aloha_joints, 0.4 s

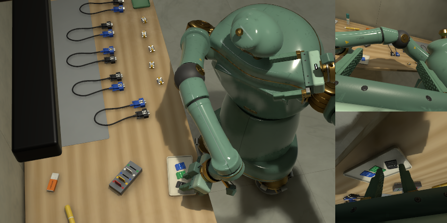R joints 145 -18 -123 52 -112 124 -92, 663 -3 30, 15 -53 -83, 96 29 -1, 31. L joints 130 52 -21 137 -97 89 26, 390 110 329, 47 -83 -29, -85 -52 12, 110. Torso joints 26. Camera 1206 293 1241, -49 -33 -81, -55 84 0
[2.262, 0.902, -0.361, 2.393, -1.699, 1.560, 0.446, 1.00, 2.528, -0.314, -2.147, 0.914, -1.961, 2.163, -1.604, 0.28, 0.026]

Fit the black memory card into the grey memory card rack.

[2.261, 0.902, -0.360, 2.393, -1.699, 1.559, 0.445, 1.00, 2.507, -0.325, -2.138, 0.891, -2.007, 2.186, -1.602, 0.28, 0.026]
